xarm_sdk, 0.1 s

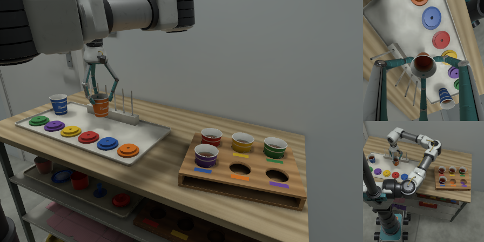R 505 -62 132, 1 1 -100, -31 95 1, 60, tips 0 -36 199, 32 18 199, -32 18 199. Base. Camera -289 -568 478, 88 19 -43, 23 -97 5
arm.set_servo_cartesian([505.1, -62.1, 131.7, 179.7, 0.5, -161.6])
arm.set_gripper_position(294)
arm.move_thumb(0.0, -36.4, 199.1)
arm.move_index(31.8, 18.3, 199.1)
arm.move_middle(-32.0, 18.3, 199.1)
base.move(0.0, 0.0, 0.0)

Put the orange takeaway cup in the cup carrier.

arm.set_servo_cartesian([484.2, -133.3, 142.6, 179.8, 0.1, -161.6])
arm.set_gripper_position(223)
arm.move_thumb(0.0, -30.0, 197.9)
arm.move_index(22.8, 12.9, 197.5)
arm.move_middle(-22.8, 13.0, 197.3)
base.move(-0.1, -0.1, 0.0)
